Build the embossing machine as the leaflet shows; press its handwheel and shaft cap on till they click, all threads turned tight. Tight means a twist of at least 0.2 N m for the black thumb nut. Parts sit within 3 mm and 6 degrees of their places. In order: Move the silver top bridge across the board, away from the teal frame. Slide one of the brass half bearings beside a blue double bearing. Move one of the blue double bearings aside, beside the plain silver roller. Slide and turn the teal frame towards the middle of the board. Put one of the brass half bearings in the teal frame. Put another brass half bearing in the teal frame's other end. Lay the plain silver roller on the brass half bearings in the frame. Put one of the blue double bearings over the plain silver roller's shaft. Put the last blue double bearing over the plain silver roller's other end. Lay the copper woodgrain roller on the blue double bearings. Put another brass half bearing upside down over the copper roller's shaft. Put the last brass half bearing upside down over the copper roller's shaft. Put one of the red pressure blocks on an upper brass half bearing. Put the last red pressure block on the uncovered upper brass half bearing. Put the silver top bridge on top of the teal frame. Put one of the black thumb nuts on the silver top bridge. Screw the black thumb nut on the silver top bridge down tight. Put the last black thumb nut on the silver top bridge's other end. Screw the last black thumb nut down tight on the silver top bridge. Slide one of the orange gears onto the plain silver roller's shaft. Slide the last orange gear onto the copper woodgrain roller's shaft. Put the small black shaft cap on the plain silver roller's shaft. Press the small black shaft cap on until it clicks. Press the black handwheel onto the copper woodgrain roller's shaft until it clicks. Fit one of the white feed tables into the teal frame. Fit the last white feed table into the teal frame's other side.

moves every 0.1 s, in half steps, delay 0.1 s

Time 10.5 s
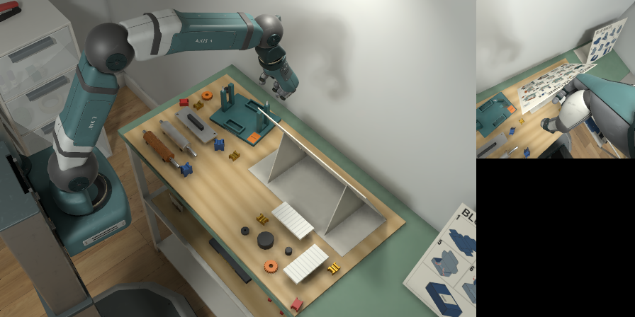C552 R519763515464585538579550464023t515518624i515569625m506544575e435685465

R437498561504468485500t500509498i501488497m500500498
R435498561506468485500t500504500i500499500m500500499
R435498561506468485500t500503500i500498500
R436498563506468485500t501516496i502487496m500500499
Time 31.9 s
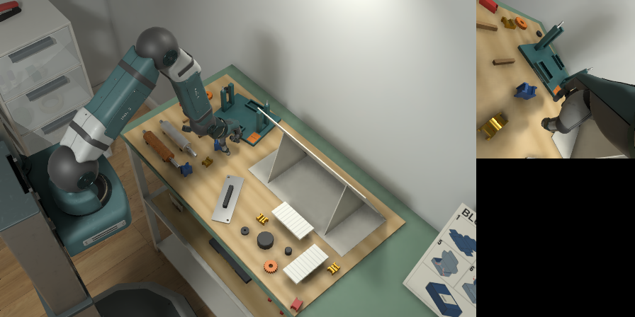C552 R491852539514599490554501584027t515518624i515576625m506543574e452715499

R449478484497512519500
R442494483495512521500
R443512485495512521500
R449522486495510517500
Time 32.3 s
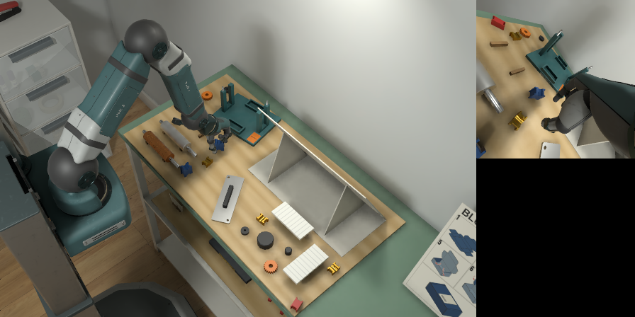C552 R480848536501599488560509580027t515518624i515576625m506543574e447709497

R462526490496508513500
R479518493
hold
R498500500
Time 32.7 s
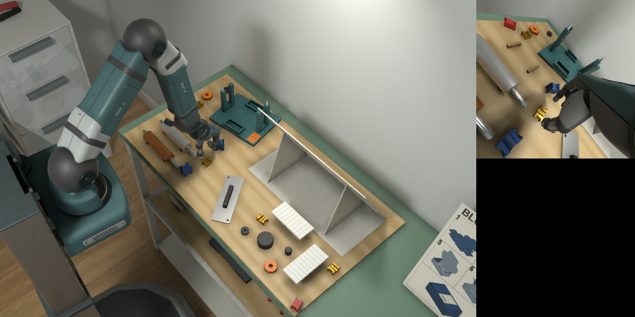C552 R472852533491599486563517576027t515518624i515576625m506543574e446710500

hold
hold
hold
R500514500
R498528498
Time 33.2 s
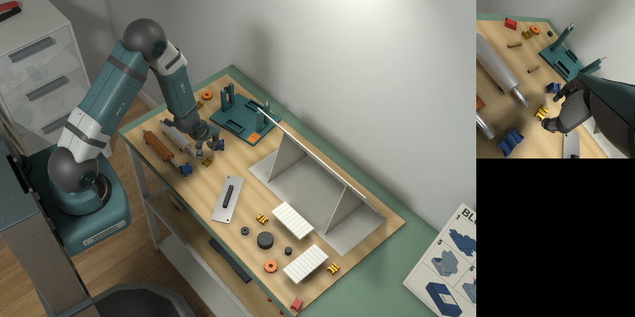C552 R471852533491599486563517576027t515518624i515576625m506543574e446710500

R498538498
R497538496
R499532496
R500524498
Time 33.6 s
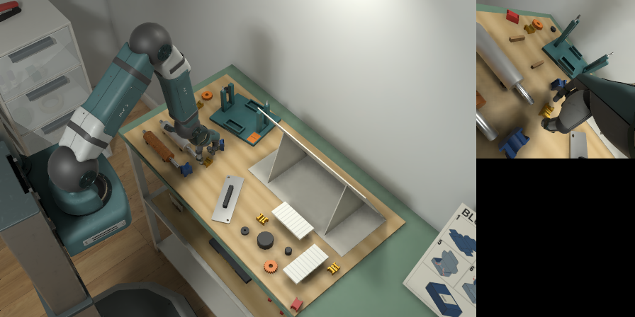C552 R471859533491599486563517576027t515518624i515576625m506543574e449716503

R500514498
hold
Rt501504500i500496500
R498504498498500502500
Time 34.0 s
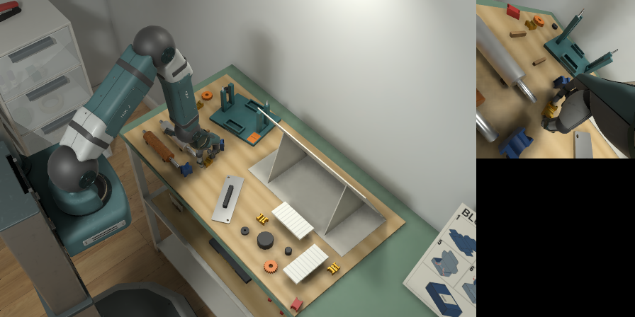C552 R471862533491599486563516576026t515518624i515575625m506543574e450719504

Rt500504500
Rt500504500i500495500
hold
Rt500503500
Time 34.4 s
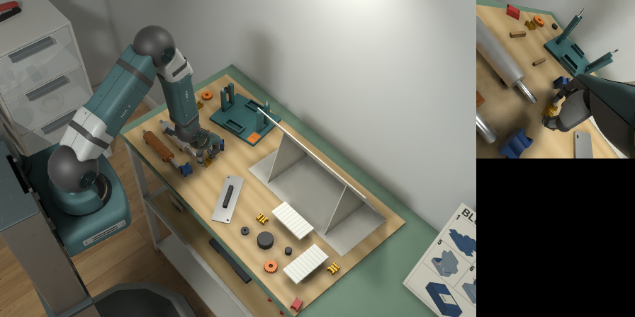C552 R471862533491599486563517576021t515522624i515574625m506543574e450719504

Rt500503500i501494500
Rt500503500
Rt499503500i500493500
Rt500503500i500493499
